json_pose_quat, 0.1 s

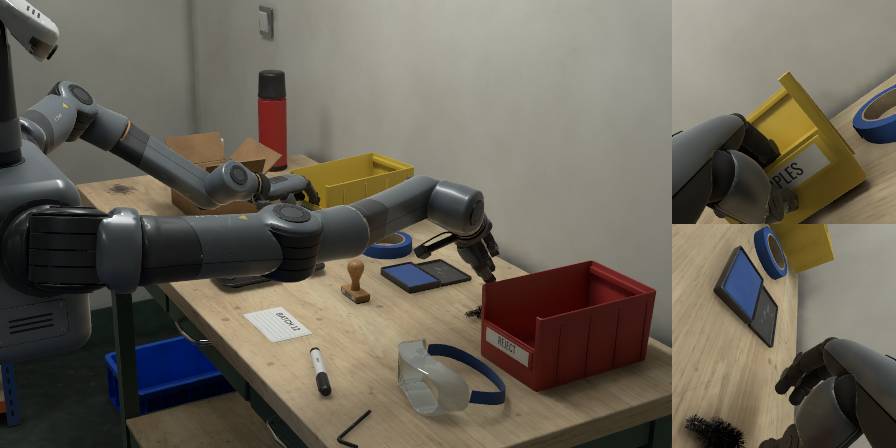R 847 -75 73, 49 -16 -86, 40 91 6, 46, tips 17 16 124, 26 78 124, 6 78 124, -13 41 66. L 743 422 50, 52 10 -85, -83 -14 -53, 0, tips 16 -40 123, 24 -55 124, 6 -55 124, -14 -43 56. Camera -155 -1353 729, 45 83 -33, 88 -48 1
{"right": {"position": [0.847, -0.075, 0.073], "rotation": [0.268, 0.206, 0.941, -0.026], "gripper": 0.046, "thumb": [0.017, 0.016, 0.124], "index": [0.026, 0.078, 0.124], "middle": [0.006, 0.078, 0.124], "ring": [-0.013, 0.041, 0.066]}, "left": {"position": [0.743, 0.422, 0.050], "rotation": [0.214, -0.734, 0.619, -0.177], "gripper": 0.000, "thumb": [0.016, -0.040, 0.123], "index": [0.024, -0.055, 0.124], "middle": [0.006, -0.055, 0.124], "ring": [-0.014, -0.043, 0.056]}}

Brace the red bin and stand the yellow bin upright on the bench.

{"right": {"position": [0.848, -0.077, 0.073], "rotation": [0.272, 0.206, 0.940, -0.024], "thumb": [0.017, 0.015, 0.124], "ring": [-0.013, 0.040, 0.066]}, "left": {"position": [0.741, 0.421, 0.040], "rotation": [0.214, -0.734, 0.620, -0.176], "thumb": [0.018, -0.049, 0.119], "index": [0.024, -0.052, 0.123], "middle": [0.006, -0.049, 0.122], "ring": [-0.013, -0.043, 0.056]}}
